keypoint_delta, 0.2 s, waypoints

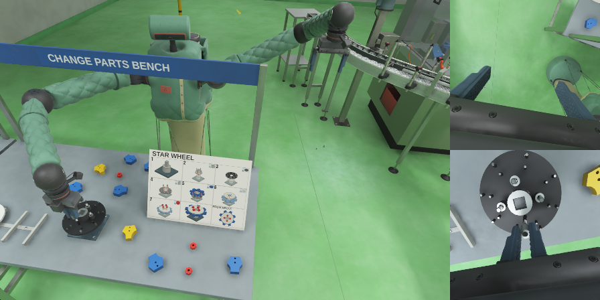R -544 837 572, 0 100 0, 99 0 -15, 15. L 442 457 1061, 0 100 0, -100 0 5, 110. Base. Camera 970, 2 66 75, 100 -3 0

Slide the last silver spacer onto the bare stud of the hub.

R500504501515501497486501502 L500499501 B500500500
